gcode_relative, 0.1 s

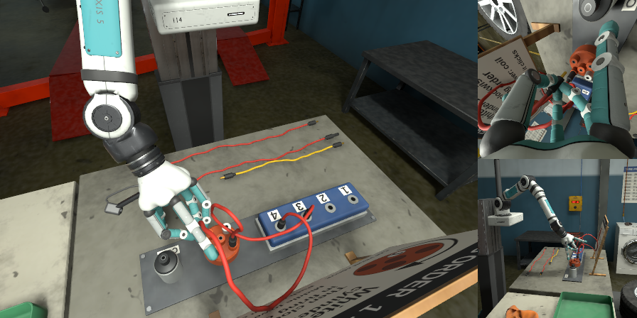R 719 -162 202, 55 29 -78, -53 85 -5, 9, tips 0 -12 144, 95 -31 143, 6 10 144, -7 11 145, -95 -31 143. Base. Camera 930 -163 637, -61 26 -75, 36 93 2

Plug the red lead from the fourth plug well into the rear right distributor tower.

G91 G1 X4.9 Y7.0 Z-13.1 A0.3 B0.5 C0.4 S0.3
